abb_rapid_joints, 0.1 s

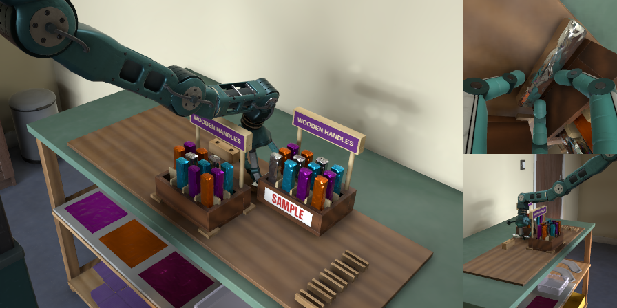R joints 5 46 32 18 -82 79, 601 -60 40, 2 -37 -93, 5 -93 37, 46, tips 0 -31 152, 27 16 153, -27 16 152. Torso joints 741. Base. Camera -260 -766 834, 60 58 -55, 70 -71 2
MoveAbsJ [4.5,46.5,32.3,18.5,-81.7,79.3], vmax, fine, tool0;
g_MoveTo 45.8;
Set_thumb [0.0,-31.2,152.4];
Set_index [27.1,15.6,152.6];
Set_middle [-26.9,15.6,152.2];
Set_torso [741.4];
Set_base [0.0,0.0,0.0];

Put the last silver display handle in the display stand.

MoveAbsJ [3.6,47.7,28.9,18.2,-79.8,79.6], vmax, fine, tool0;
g_MoveTo 46.2;
Set_thumb [0.0,-31.5,152.4];
Set_index [27.3,16.0,152.5];
Set_middle [-27.1,15.5,152.2];
Set_base [0.2,0.0,0.0];
